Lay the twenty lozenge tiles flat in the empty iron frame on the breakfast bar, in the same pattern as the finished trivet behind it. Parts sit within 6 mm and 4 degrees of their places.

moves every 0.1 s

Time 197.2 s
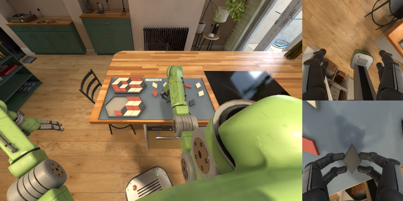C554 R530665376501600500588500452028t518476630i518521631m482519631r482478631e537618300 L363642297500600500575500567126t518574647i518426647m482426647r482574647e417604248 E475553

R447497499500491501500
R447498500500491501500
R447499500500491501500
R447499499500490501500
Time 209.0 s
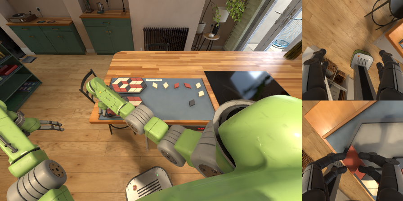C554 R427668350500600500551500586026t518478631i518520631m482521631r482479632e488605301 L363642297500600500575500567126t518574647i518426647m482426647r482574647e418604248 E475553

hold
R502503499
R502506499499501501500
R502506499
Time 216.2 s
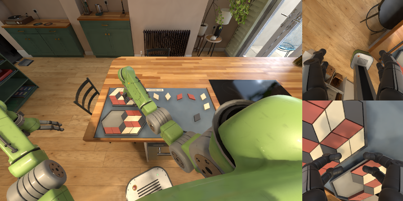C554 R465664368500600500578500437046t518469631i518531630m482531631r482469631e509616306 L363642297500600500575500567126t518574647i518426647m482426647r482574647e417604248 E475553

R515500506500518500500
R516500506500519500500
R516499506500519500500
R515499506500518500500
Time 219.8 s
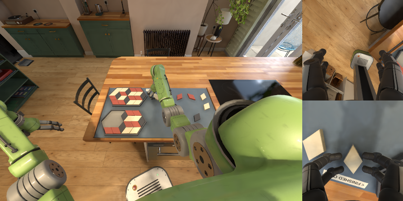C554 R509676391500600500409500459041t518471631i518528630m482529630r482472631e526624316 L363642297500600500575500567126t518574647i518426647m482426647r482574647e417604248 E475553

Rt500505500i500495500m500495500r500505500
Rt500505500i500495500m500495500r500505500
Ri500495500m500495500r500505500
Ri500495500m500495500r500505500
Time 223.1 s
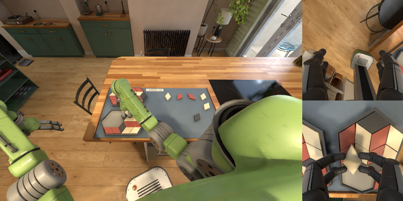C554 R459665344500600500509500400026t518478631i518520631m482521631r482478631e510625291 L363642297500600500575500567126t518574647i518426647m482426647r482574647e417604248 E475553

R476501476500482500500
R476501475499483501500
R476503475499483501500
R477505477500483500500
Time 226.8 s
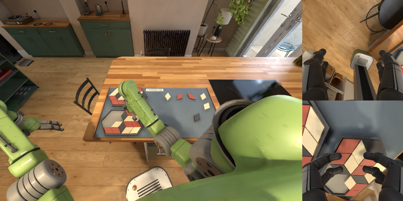C554 R472665344499600500558501418046t518469631i518531630m482531630r482469631e519625286 L363642297500600500575500567126t518574647i518426647m482426647r482574647e417604248 E475553

R549500526500495499500
R549499526500495500500
R549500525500494500500
R549499526501494499500
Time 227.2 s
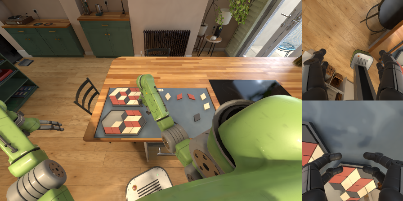C554 R493665356499600500565501424046t518469631i518531630m482531630r482469631e526623289 L363642297500600500575500567126t518574647i518426647m482426647r482574647e417604248 E475553

R549499526501495499500
R548499525500495499500
R548500525500495499500
R548499526501495499500
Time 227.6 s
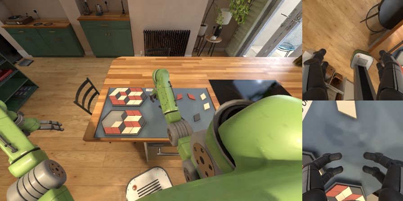C554 R514665367499600499570500429046t518469631i518531630m482531630r482469631e531621294 L363642297500600500575500567126t518574647i518426647m482426647r482574647e417604248 E475553

R549499526501494499500
R549500525500494500500
R548502525501495500500
R548504525501495499500
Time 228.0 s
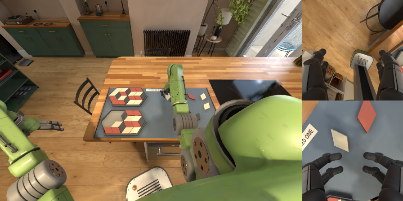C554 R535665379499600499576500435046t518469631i518532630m482531630r482469631e538618303 L363642297500600500575500567126t518574647i518426647m482426647r482574647e417604248 E475553

R548507525501494499500
R546510524501494499500
R535512518501496499500
R523512511501497500500
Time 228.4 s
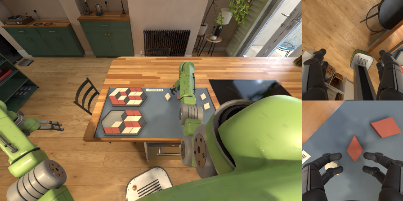C554 R554670389500600499581500442046t518469631i518532630m482531630r482469631e545615313 L363642297500600500575500567126t518574647i518426647m482426647r482574647e417604248 E475553

R511507505
R503502501
R500500499501500499500
hold
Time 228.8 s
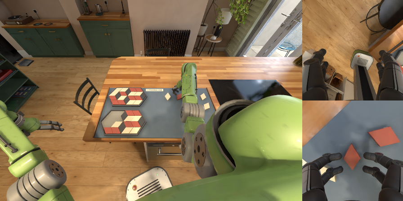C554 R557672391500600500582500443046t518469631i518532630m482531630r482469631e546615314 L363642297500600500575500567126t518574647i518426647m482426647r482574647e417604248 E475553

hold
hold
hold
hold
R499499499
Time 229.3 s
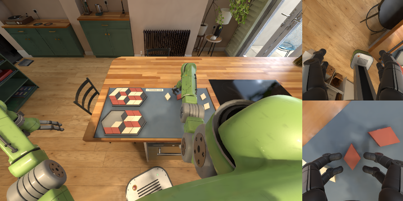C554 R557672391500600500582500443046t518469631i518532630m482531630r482469631e546615314 L363642297500600500575500567126t518574647i518426647m482426647r482574647e417604248 E475553

hold
R499499498
hold
hold
R500499499
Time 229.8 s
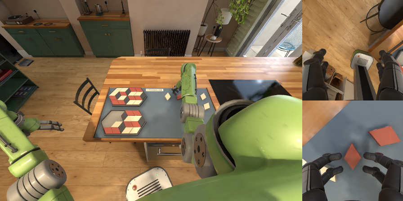C554 R557672391500600500582500443046t518469631i518532630m482531630r482469631e546615314 L363642297500600500575500567126t518574647i518426647m482426647r482574647e417604248 E475553

R500504499t500506500i500495500m500495500r500505500
R500512500
R499513500500499500500m500495500r500505500
R499507499t500503500i500495500m500495500r500505500
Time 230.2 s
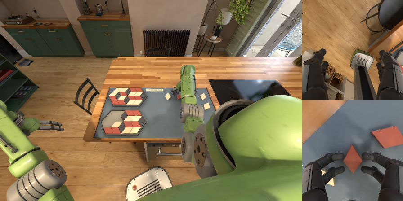C554 R556676391500600500582500443037t518475631i518527630m482527630r482473631e546616314 L363642297500600500575500567126t518574647i518426647m482426647r482574647e417604248 E475553

Ri500495500m500495500r500505500
Rt500502500m500495500r500505500
Rt500502500i500495500m500495500r500505500
Rt500503500i500496500m500495500r500505500
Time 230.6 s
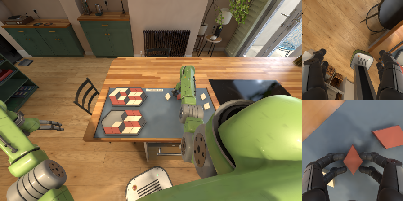C554 R556677391500600500583500444029t518477631i518522630m482522630r482479631e546617314 L363642297500600500575500567126t518574647i518426647m482426647r482574647e417604248 E475553

Rt500503500i500496500m500495500r500505500
Rt500499500i500499500m500499500r500501500
Rt500501498i500496498m500496498r500505497
Rt500503497i500493496m500493496r500508495
R501499499t500504497i500491496m500491495r500510495
R501496499m500491496
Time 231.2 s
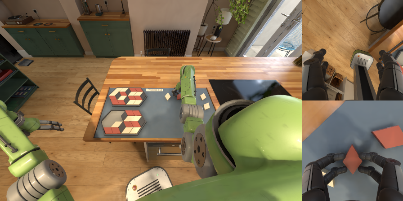C554 R556677391500600500583500444027t518478630i518521630m482520631r482479631e546617314 L363642297500600500575500567126t518574647i518426647m482426647r482574647e417604248 E475553

R500491499
R500487499
R494483496500503500500
R484480492500508500500
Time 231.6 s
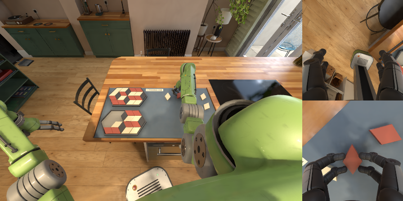C554 R554671390500600500581500441027t518478630i518521630m482520631r482479631e546615314 L363642297500600500575500567126t518574647i518426647m482426647r482574647e417604248 E475553

R471481486500512500500
R460486481500515500500
R453490478499517500500
R451494477499518500500
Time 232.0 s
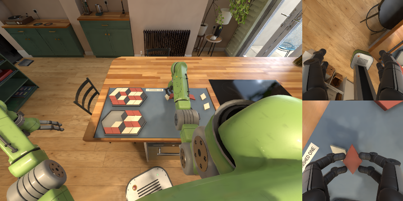C554 R537665382500600500565500424027t518478630i518521630m482520631r482479631e539617307 L363642297500600500575500567126t518574647i518426647m482426647r482574647e417604248 E475553

R451497477500518500500
R452499477500517501500
R452499477499517501500
R452499478499518501500
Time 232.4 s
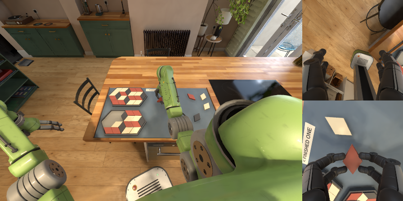C554 R516665373500600500543500410027t518478630i518521630m482520631r482479631e532621300 L363642297500600500575500567126t518574647i518426647m482426647r482574647e417604248 E475553

R453500478499518501500
R453500477499517500500
R452499478500517500500
R452499478500518501500
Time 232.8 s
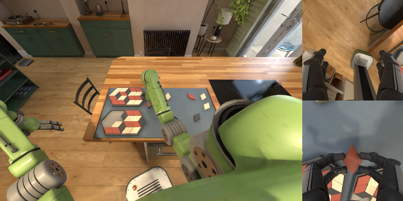C554 R495665363501600500517500401027t518478630i518521630m482520631r482479631e525624295 L363642297500600500575500567126t518574647i518426647m482426647r482574647e417604248 E475553

R453499477500518501500
R453499477500517501500
R453500478499517501500
R453499478499518501500
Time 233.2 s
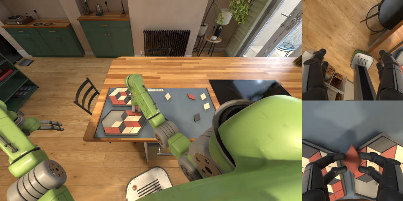C554 R474665354501600500491500400027t518478630i518521630m482520631r482479631e517626294 L363642297500600500575500567126t518574647i518426647m482426647r482574647e417604248 E475553

R453500478500518501500
R453501478500517501500
R453502478500517501500
R454504478500517500500
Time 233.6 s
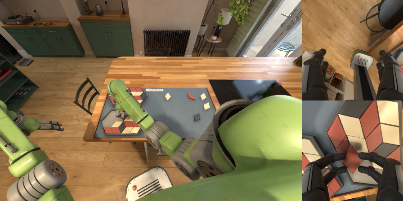C554 R453666344501600500465500406027t518478630i518521630m482520631r482479631e507626293 L363642297500600500575500567126t518574647i518426647m482426647r482574647e417604248 E475553

R460505481500516501500
R472505486500513501500
R486504492500508501500
R496502497
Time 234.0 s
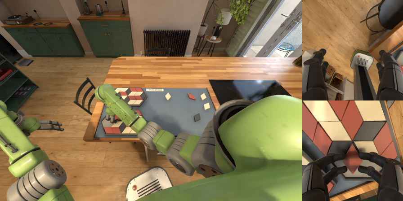C554 R442669339501600500450500413027t518478630i518521630m482520631r482479631e500627293 L363642297500600500575500567126t518574647i518426647m482426647r482574647e418604248 E475553

R500500499500501501500
R501499499
hold
hold
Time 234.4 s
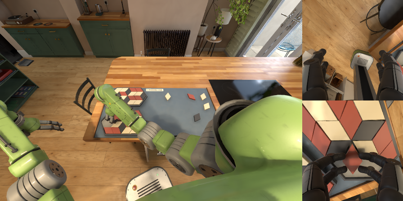C554 R441669339500600500450500413027t518478630i518521630m482520631r482479631e499627292 L363642297500600500575500567126t518574647i518426647m482426647r482574647e417604248 E475553

hold
hold
hold
R504499500
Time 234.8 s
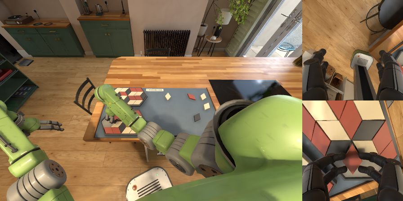C554 R441669339500600500450500413027t518478630i518521630m482520631r482479631e500627292 L363642297500600500575500567126t518574647i518426647m482426647r482574647e418604248 E475553

hold
R502499500
hold
hold
R500502500
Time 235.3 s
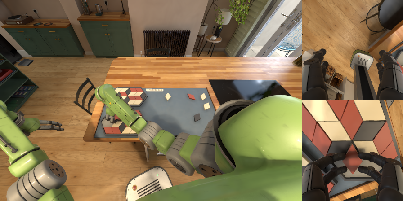C554 R442669339500600500450500413027t518478630i518521630m482520631r482479631e500627292 L363642297500600500575500567126t518574647i518426647m482426647r482574647e417604248 E475553

R499505501
R500506500
R502506499
R504504498
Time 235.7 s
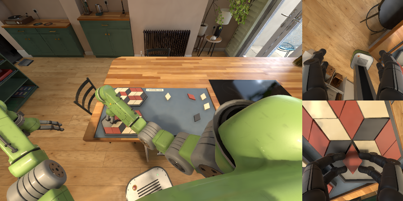C554 R441671340500600500450500413027t518478630i518521630m482520631r482479631e500628292 L363642297500600500575500567126t518574647i518426647m482426647r482574647e418604248 E475553

R505502498
R503501498
hold
hold
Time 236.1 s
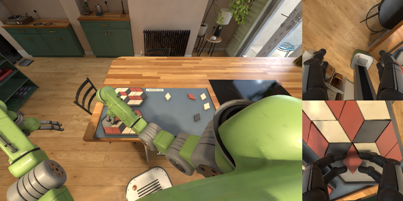C554 R442672339500600500450500413027t518478630i518521630m482520631r482479631e500628292 L363642297500600500575500567126t518574647i518426647m482426647r482574647e417604248 E475553

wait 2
Rt500502499i500496498m500495498r500505498
R502498499t500500499i500499500m500499500r500501500
R502497499t500499500i500501500m500501500r500499500
R502496500t500498500i500502500m500502500r500498500
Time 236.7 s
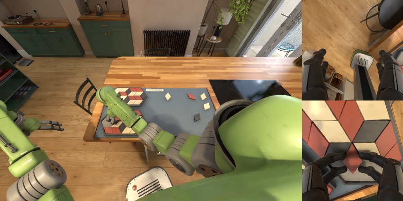C554 R442672339500600500450500413028t518477630i518521630m482520631r482479631e500628292 L363642297500600500575500567126t518574647i518426647m482426647r482574647e417604248 E475553

R501491500t500497500i500503500m500503500r500497500
R503486500500501500500t500494501i500507500m500508500r500493500
R512486505500505500500t500493501i500508500m500509500r500491500
R523490512500509500500i500507500
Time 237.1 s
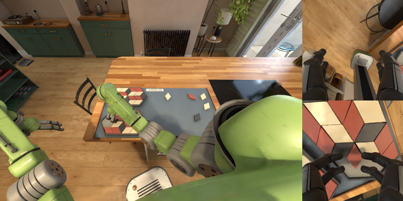C554 R445667341500600500446500416042t518470631i518528631m482528631r482471631e501627293 L363642297500600500575500567126t518574647i518426647m482426647r482574647e418604248 E475553

R536493519500513500500
R545494524500516500500
R548496526500517500500
R548498526500517500500
